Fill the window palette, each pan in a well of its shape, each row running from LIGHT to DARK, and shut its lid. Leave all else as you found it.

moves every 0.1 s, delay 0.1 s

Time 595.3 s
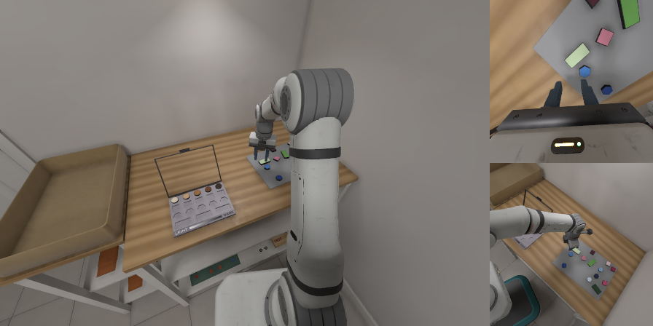C544 R518638404499600499597501477037e526534324

R539502545501519499500
R539503544500519500500
R540504544500519500500
R541505543500518500500
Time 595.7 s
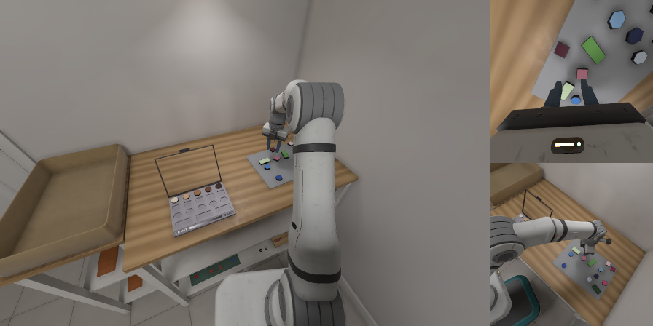C544 R534638422500600500588500452037e532544337

R541505541501518500500
R540507538501517500500
R539508535501515499500
R533510529500511499500
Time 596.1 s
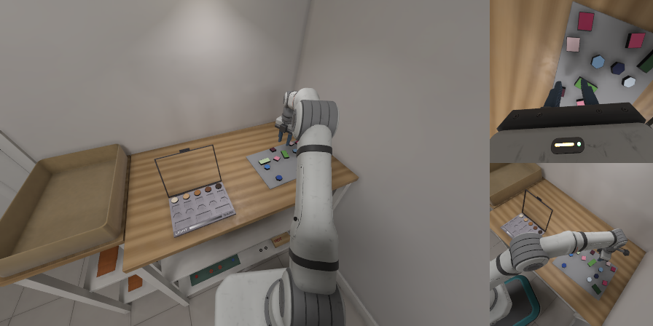C544 R551640439499600500572500431037e540559350

R526511521500508500500
R516510513
R508508507
R502505503
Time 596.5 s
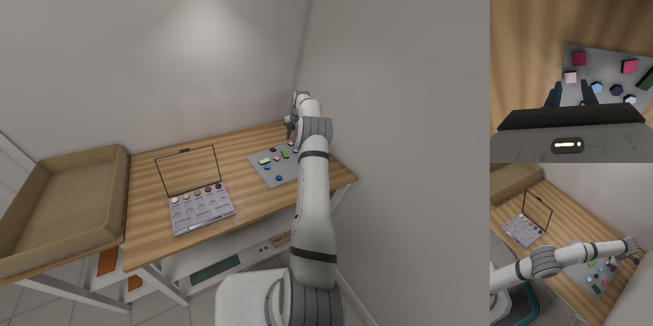C544 R562645448500600499563500423037e546573358

hold
hold
hold
hold
R500503499
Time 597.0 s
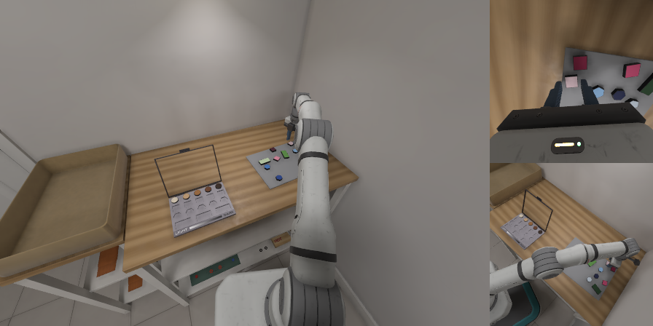C544 R563646449500600500563500423037e547575358

R500507499
R500509499
R500508500
R500505500
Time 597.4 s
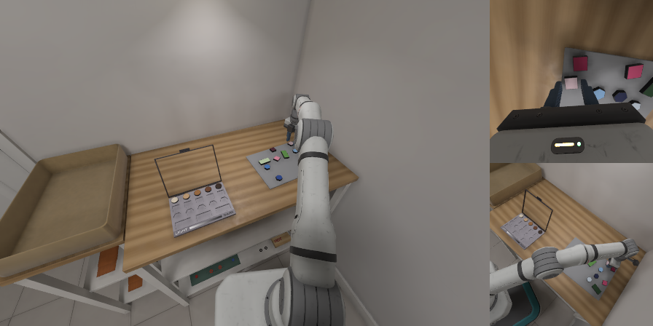C544 R563648449500600500563500423037e547575358

hold
hold
R500500500
R500500500500500500486
hold
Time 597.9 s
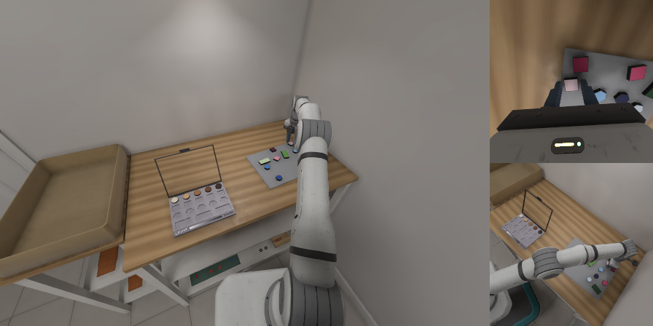C544 R563650449500600500563500423037e547575359

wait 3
R500500500500500500495
hold
hold
R500492499
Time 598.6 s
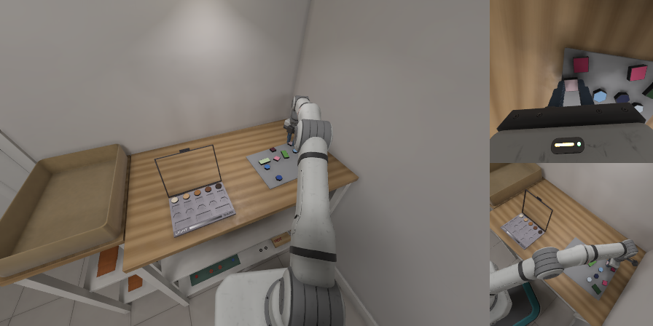C544 R563650449500600500563500423026e547576359

R499484497501499500500
R493478487501495500500
R486479474500492500500
R478484461500489500500
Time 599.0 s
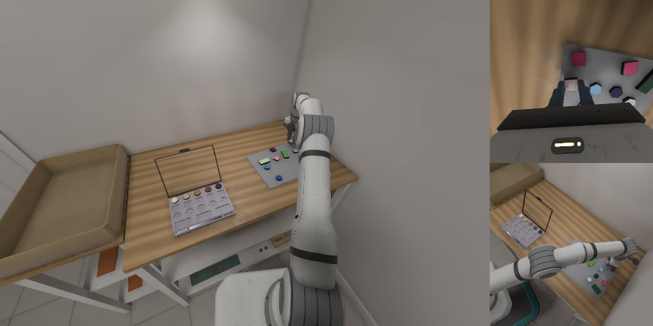C544 R561644445500600501567501426026e546571356

R472490453500486500500
R467494451499485500500
R463496453499485500500
R460498456499484500500
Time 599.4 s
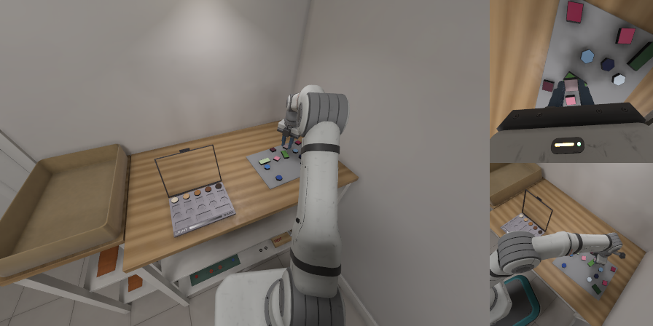C544 R549640427500600501580501440026e540550343

R457499458499484500500
R456499461499484500500
R454499462500484500500
R453499463500483500500
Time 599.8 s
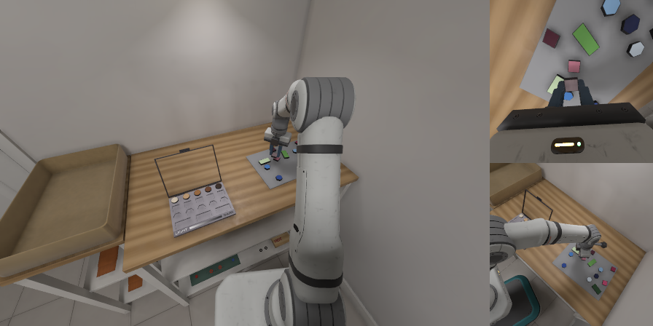C544 R532640411500600500591500459026e532538330

R453499463500483500500
R453499465499484500500
R452499465499484501500
R451499465500483501500
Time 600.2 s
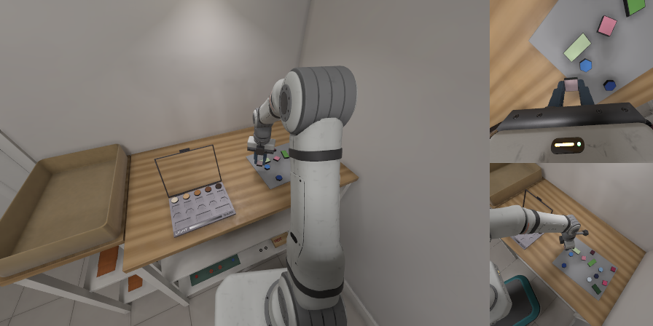C544 R512640396501600500598499482026e524531320

R452500465500483500500
R452499466500484500500
R451500467499484501500
R451500466499484501500
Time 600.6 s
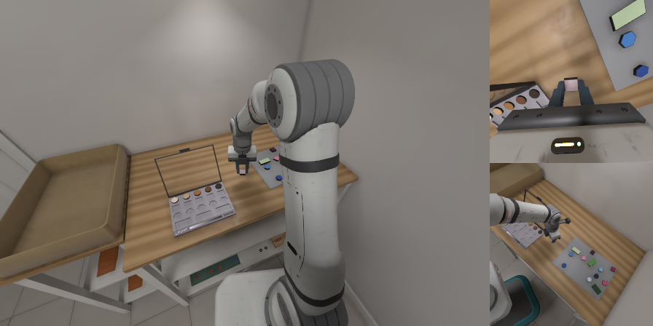C544 R493640382501600501600499505026e518527311

R450500466499484500500
R450500467500485500500
R450500467500486501500
R451500467500487501500
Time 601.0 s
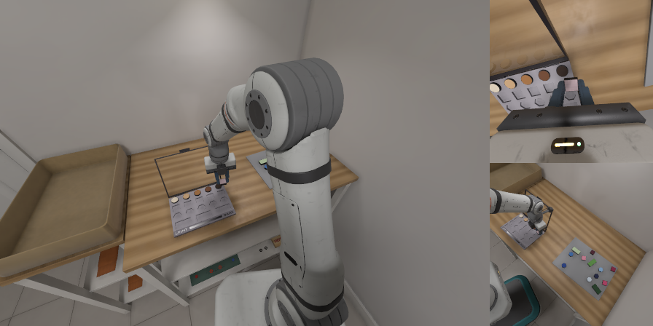C544 R472640369501600501596499527026e511526305

R451501467499488501500
R450502468499493500500
R449502470
R450503472
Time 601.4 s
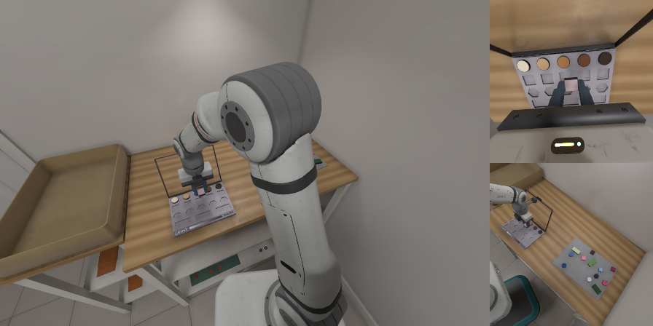C544 R452640355501600500592499540026e503526300

R453505476
R460509483
R469511490
R481511495
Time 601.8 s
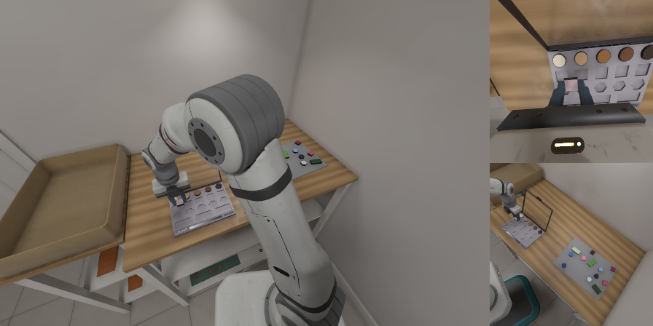C544 R434643347501600500592499540026e494529299

R490509498500500501500
R497506499
hold
hold
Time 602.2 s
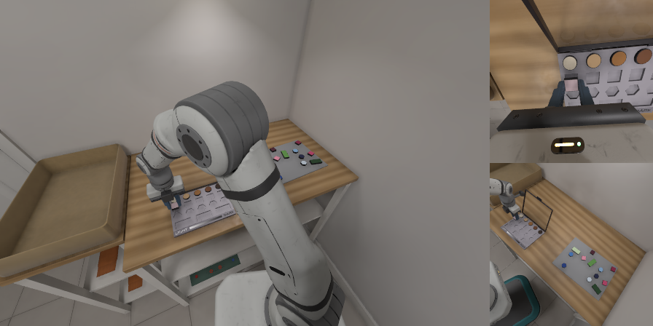C544 R430646346500600500592500540026e489532300

hold
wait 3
R500502501
R499505502
R499506502
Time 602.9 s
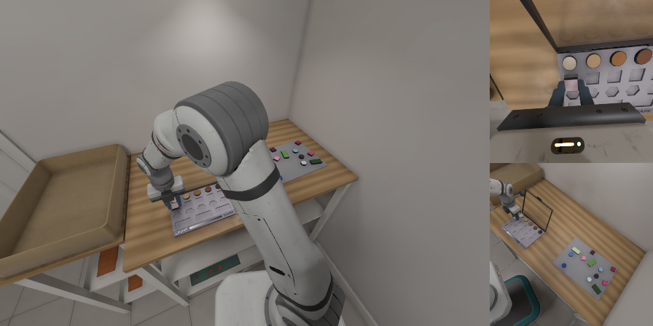C544 R431647346500600500592500540026e489532301

R500506501
R501505500
R500504500
R500503500
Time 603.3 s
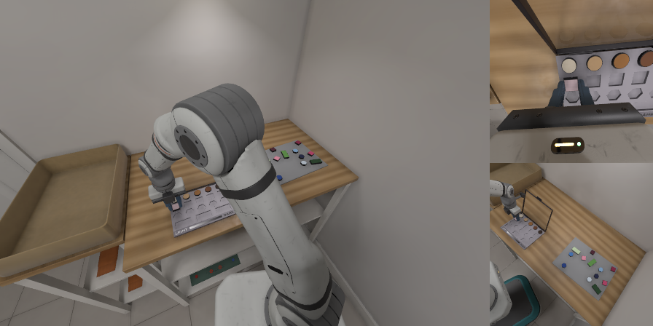C544 R431649346500600500592500540026e488533302

R500503500
hold
hold
hold
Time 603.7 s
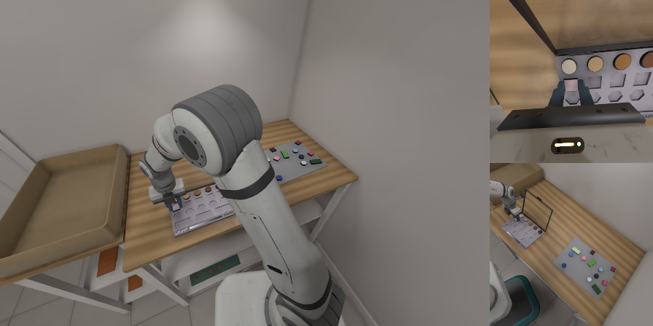C544 R430650346500600500592500540026e488533302

R500500499500500500510
R500500500500500500506
hold
R500500500
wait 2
R500492500
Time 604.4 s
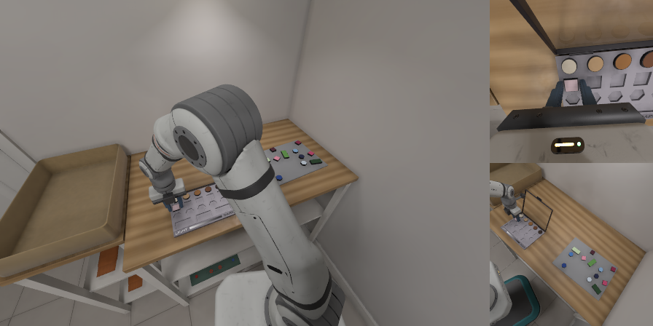C544 R430650346500600500592500540032e488533302

R502484501
R511477508500499500500
R523476515500498500504
R535480524500497500500
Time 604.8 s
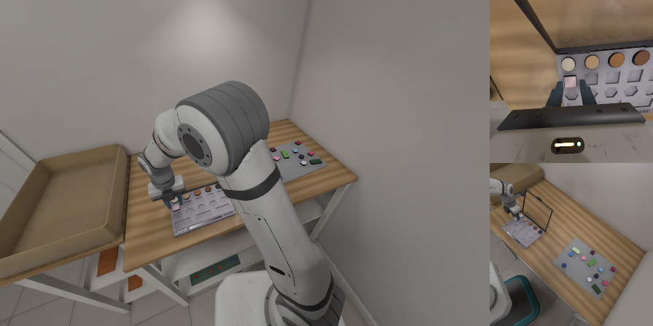C543 R432645348500600500592500540032e491531301

R544487528500495500500
R548494532500494500500
R549498532500493500500
R548499533501493499500
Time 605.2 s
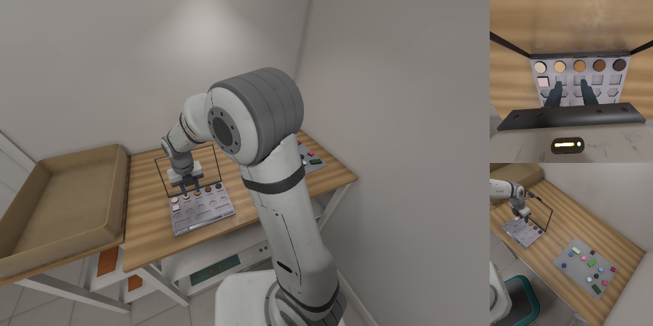C544 R448639358499600500589501546036e500528302

R548499533501492499500
R549500532500492499500
R549500532500492500500
R549500532501491500500
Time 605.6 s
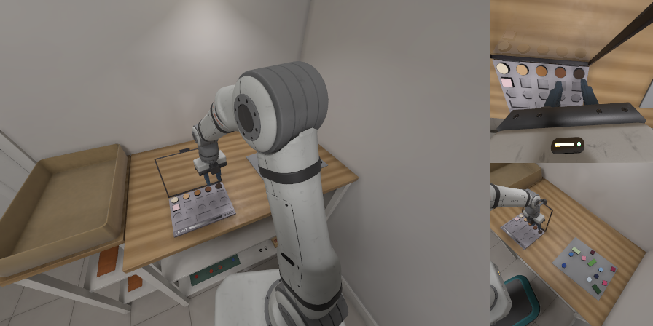C544 R468639371500600500583501555036e508527306

R548500533501491499500
R548500533501491499500
R548500533500491499500
R549499532500492499500
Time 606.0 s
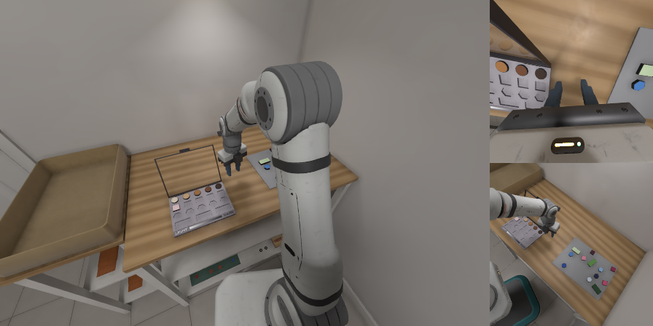C544 R488639384499600500576500565036e515528312

R549499532501492499500
R549500532501492500500
R549500532501492500500
R548501532500493499500
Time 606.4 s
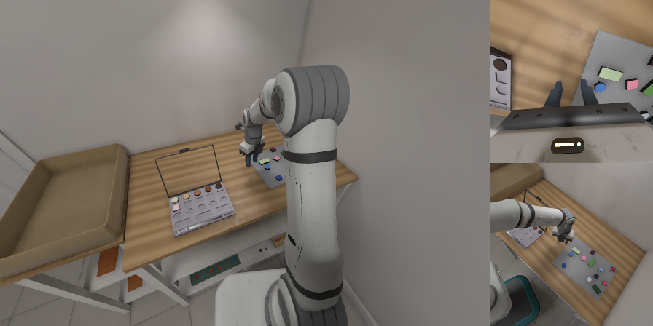C544 R508638397499600500567500574036e522531319

R547501532500494499500
R546504530501495499500
R543507528501495500500
R534511522
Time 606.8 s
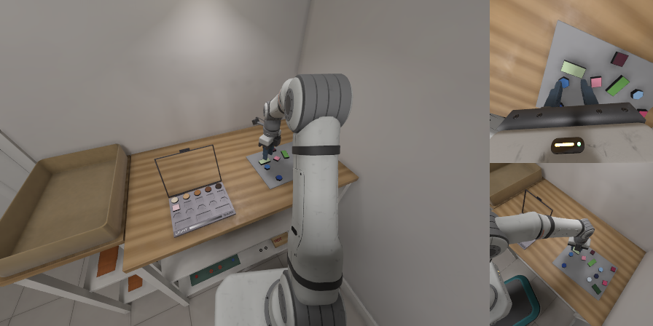C544 R527639410500600500561500580036e529537328

R524514517
R514514509
R506511504
hold
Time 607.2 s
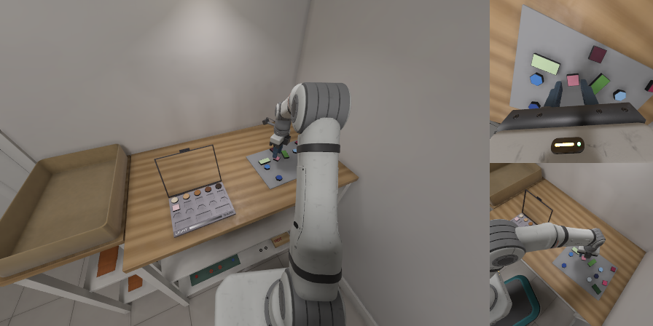C544 R538644417499600500558501581036e534542335

R500502500
hold
R500500499500499500500
hold
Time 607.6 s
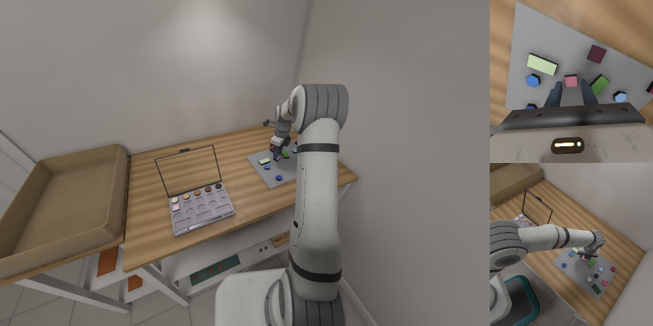C544 R539646417500600500558500581036e534543336

R500499500
hold
hold
R500504500
R500508500
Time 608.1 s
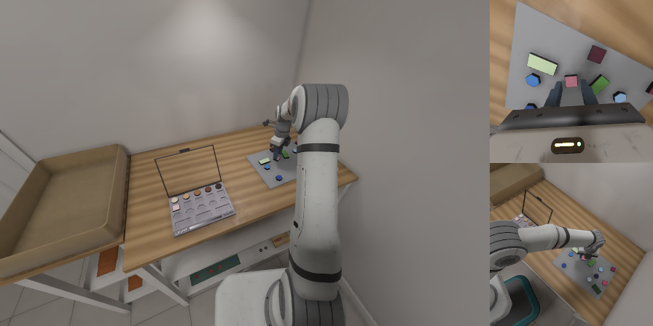C544 R539646417500600500558500582036e534543336

R500510500
R500508500
R500505500
hold
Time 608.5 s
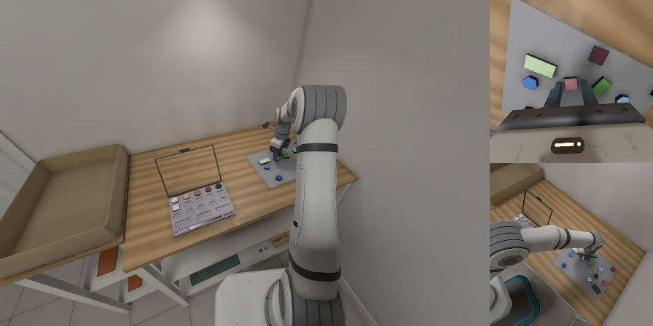C544 R538649418500600500558500582036e534544337

hold
R500500499500499500487
hold
R500500500
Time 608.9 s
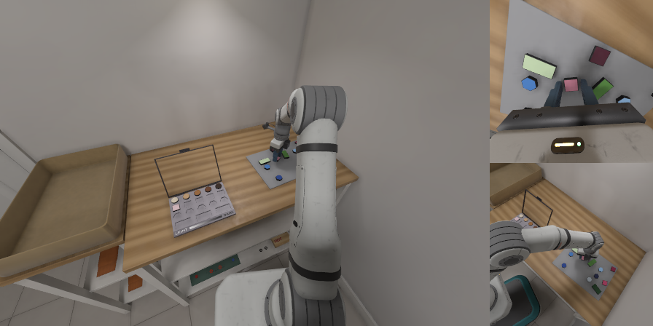C544 R538650417500600500557500582035e534544337

hold
hold
hold
R500492500500500500495
R499484499
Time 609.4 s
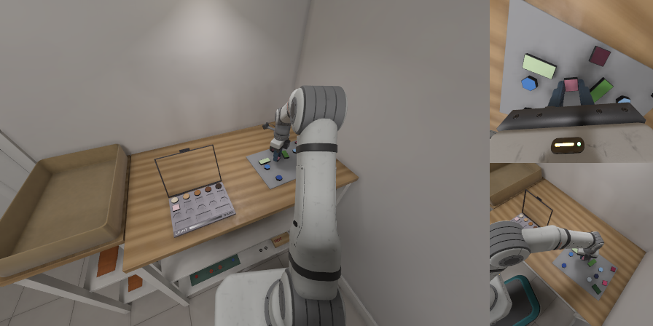C544 R538650417500600500557500582026e534544338

R491475493500501500500
R480473486500503500500
R466477477500504500500
R457486470500506500500
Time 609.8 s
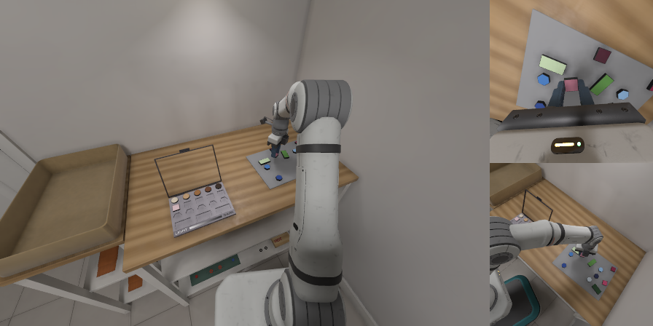C544 R533640414500600500559500581026e533540333

R452494467499507500500
R451497466499508500500
R451499467499508500500
R451500466500508501500
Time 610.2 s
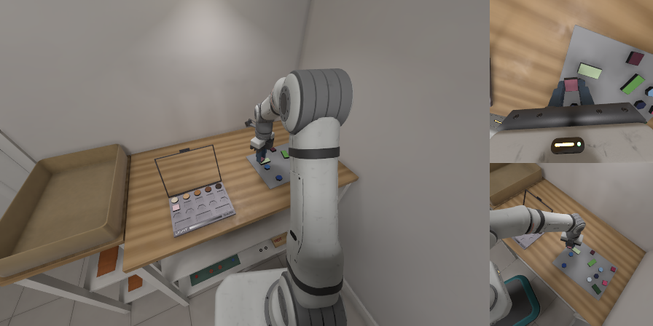C544 R514638401501600500567500574026e525533322

R452501467500509501500
R452500466500510501500
R451500466499510500500
R451500466499510500500
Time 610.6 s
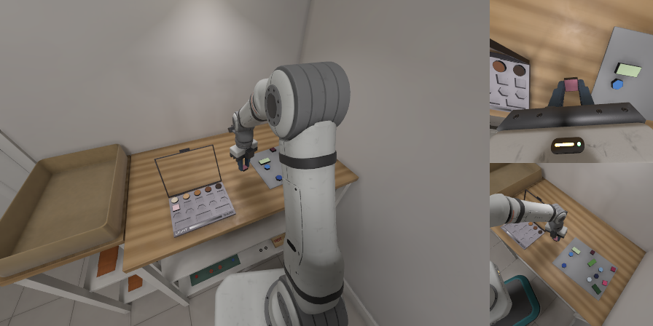C544 R494638387500600501576499565026e518529314

R451501467499509501500
R452501467499509501500
R452501467500509501500
R451500466500509501500
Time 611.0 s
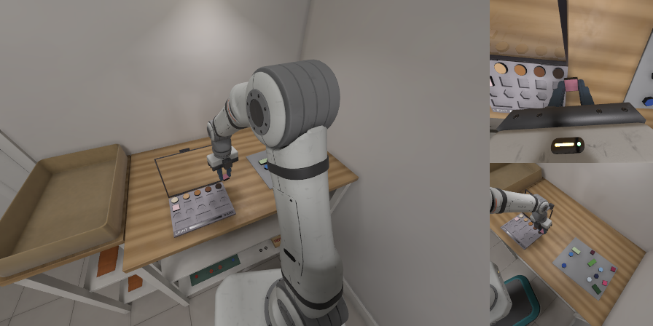C544 R474638374501600500584500554026e511527307

R451500466500508501500
R452502467499507500500
R454505469499506500500
R457508471499505501500
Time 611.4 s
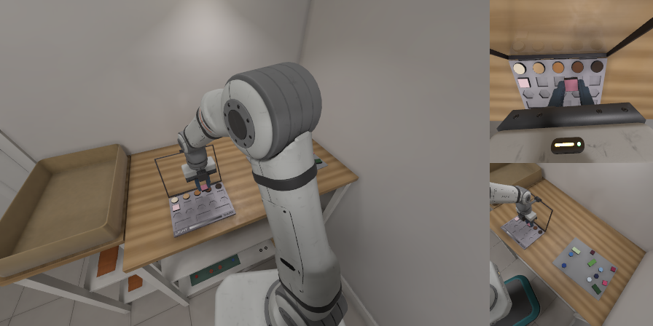C544 R455639360501600500590499545026e504527302

R466512476500504501500
R475515483
R486514491
R493511496
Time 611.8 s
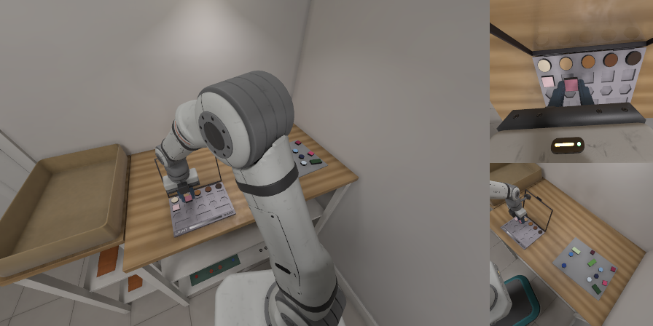C544 R442644352500600501591499540026e497529301

R499506498
hold
R500500500
hold
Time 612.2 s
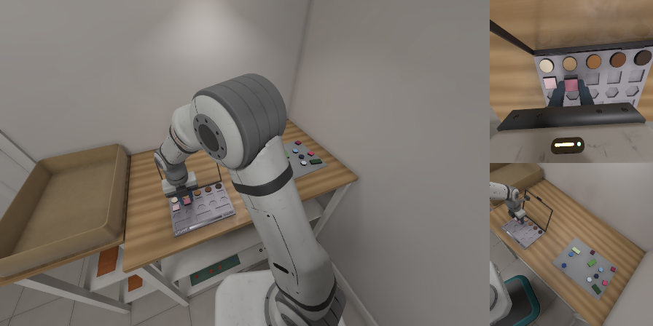C544 R441646351500600500591500540026e495530302

hold
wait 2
R500502500
R500505500
R500506500
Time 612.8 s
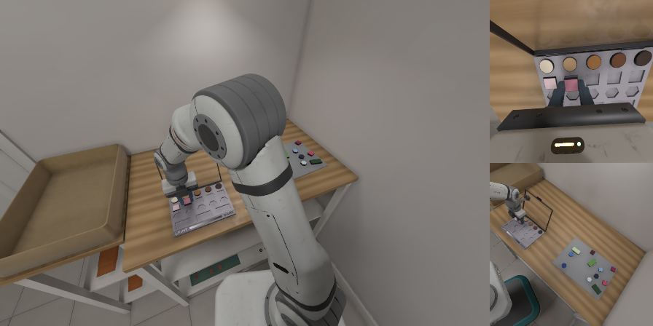C544 R441647351500600500591500541026e495530302

R500506500
R500505500
R500505500
R500503500
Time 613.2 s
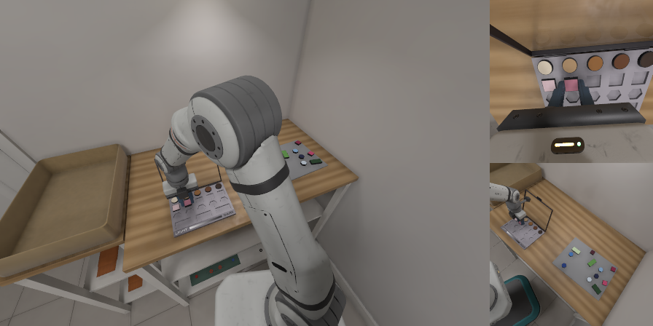C544 R441649351500600500591500541026e493531303

R500503500
hold
hold
hold
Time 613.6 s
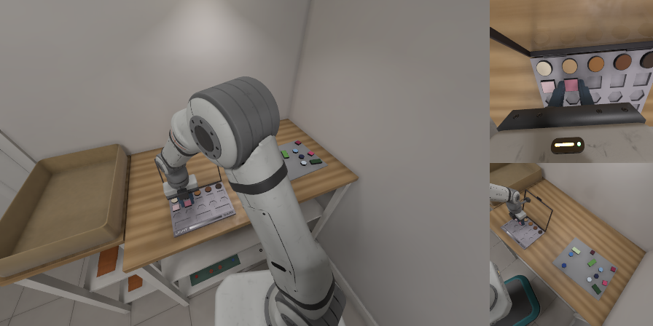C544 R441650351500600500591500541026e493531303

R500500500500501500510
R500500500500501500506
hold
hold
hold
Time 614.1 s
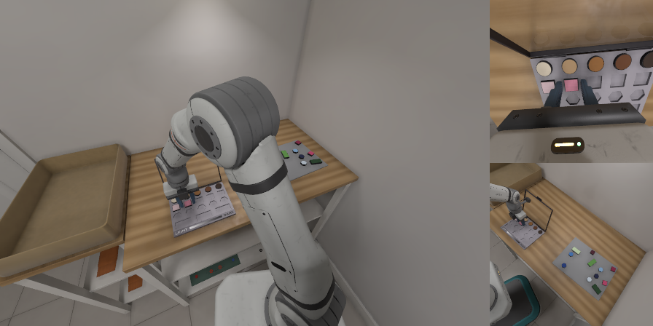C544 R441650351500600500592500540032e493531303

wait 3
R500493500
R502485501
R512477506500499500500
R524476512499499500504
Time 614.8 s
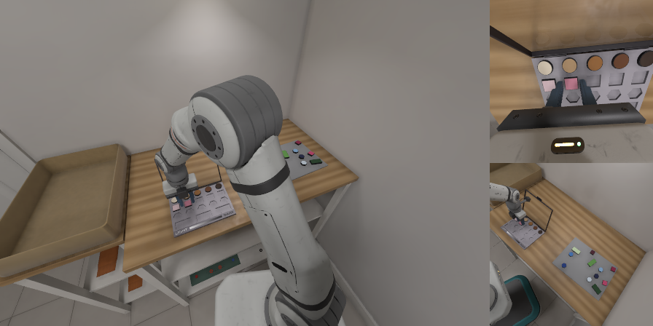C544 R441648351500600500592500540032e494530302

R537480520500498500500
R545487524500498500500
R550494527500497500500
R551497528500497500500
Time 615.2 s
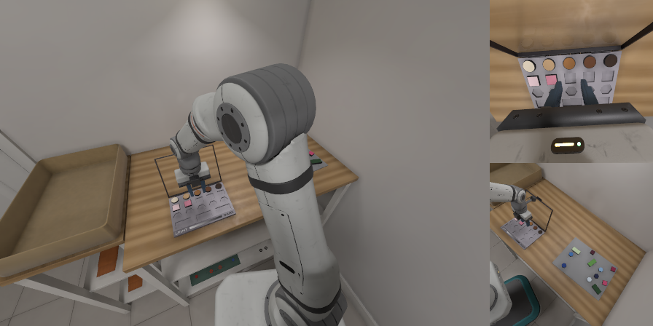C544 R454640358500600500591500542036e503527301

R551499528500496499500
R551500527501496499500
R551500527501496499500
R551500527501496499500
